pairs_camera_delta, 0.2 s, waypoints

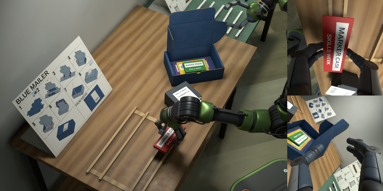R 384 -360 1881, -99 15 -2, -13 -94 -31, 59, tips 0 -39 145, 12 37 146, -12 38 146. L 103 162 1658, 0 65 76, -82 -44 38, 53, tips 0 35 145, 12 -35 147, -12 -35 147. Base. Camera 1444, 0 -65 -76

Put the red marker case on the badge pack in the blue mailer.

R: position x=+0 y=+0 z=+0 rotation rx=+0.0 ry=+0.0 rz=+0.0 grip=+1 thumb thumb_x=+0 thumb_y=+0 thumb_z=+0 index index_x=+0 index_y=+0 index_z=+0 middle middle_x=+0 middle_y=+0 middle_z=+0 | L: position x=+35 y=-24 z=-16 rotation rx=+0.5 ry=+13.3 rz=+15.8 grip=-15 thumb thumb_x=+0 thumb_y=-13 thumb_z=-3 index index_x=+0 index_y=+12 index_z=-2 middle middle_x=+0 middle_y=+11 middle_z=-2 | base forward=+0 left=+0 turn_left=+0.0
